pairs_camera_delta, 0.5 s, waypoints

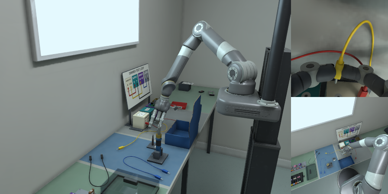R 85 177 1655, -23 93 29, -28 22 -93, 6, tips 0 -17 156, 30 103 172, 0 12 161, -30 102 173. Base. Camera 1506, 2 -95 -30

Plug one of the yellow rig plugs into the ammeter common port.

position x=-5 y=+0 z=-4 rotation rx=-8.3 ry=-0.4 rz=+4.2 grip=-6 thumb thumb_x=+0 thumb_y=+11 thumb_z=-5 index index_x=+0 index_y=-8 index_z=+4 middle middle_x=+0 middle_y=-20 middle_z=-13 ring ring_x=+0 ring_y=-7 ring_z=+4 | base forward=+0 left=+0 turn_left=+0.0
